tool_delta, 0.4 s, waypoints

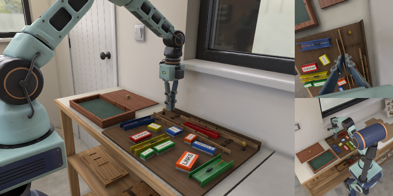R 104 342 865, 0 100 -1, 75 1 66, 10. Base. Camera 433, 0 34 94, 100 -1 0

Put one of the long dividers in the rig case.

R505506513499500500500 B500501500
